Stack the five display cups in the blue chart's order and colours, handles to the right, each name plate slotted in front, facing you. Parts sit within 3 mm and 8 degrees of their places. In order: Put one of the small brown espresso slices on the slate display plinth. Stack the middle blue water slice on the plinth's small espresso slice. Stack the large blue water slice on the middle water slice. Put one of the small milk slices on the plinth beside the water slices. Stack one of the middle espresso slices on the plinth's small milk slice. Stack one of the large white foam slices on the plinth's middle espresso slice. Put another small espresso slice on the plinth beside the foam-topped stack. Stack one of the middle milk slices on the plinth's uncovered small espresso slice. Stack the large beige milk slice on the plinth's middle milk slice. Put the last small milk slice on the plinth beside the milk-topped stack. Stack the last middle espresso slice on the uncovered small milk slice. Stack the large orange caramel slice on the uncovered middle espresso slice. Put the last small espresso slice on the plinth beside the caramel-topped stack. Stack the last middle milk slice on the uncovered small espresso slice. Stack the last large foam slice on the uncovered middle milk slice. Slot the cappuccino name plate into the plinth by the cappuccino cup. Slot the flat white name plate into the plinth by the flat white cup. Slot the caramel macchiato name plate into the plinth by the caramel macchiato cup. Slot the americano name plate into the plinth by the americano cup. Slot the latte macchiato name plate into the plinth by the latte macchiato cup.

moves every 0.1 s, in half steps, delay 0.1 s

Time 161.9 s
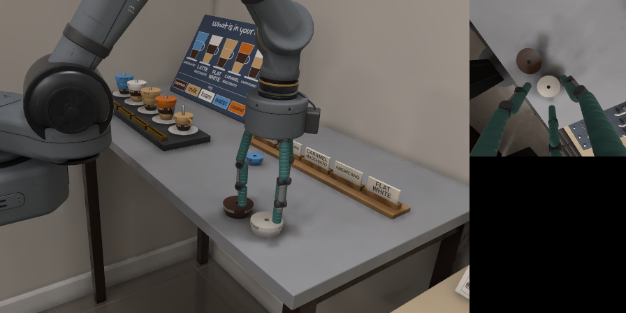C523 R518598426499600500566501575073e480482410

R503544499501500498460
R500526500501500498460
R500510500501500498460
R498502499500500500460
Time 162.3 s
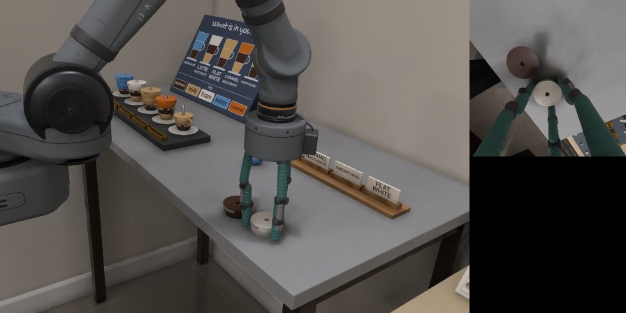C523 R518607426500600500567500575057e485486413

R500500500500500500490
R502500501500500500490
R500500500500500500490
hold
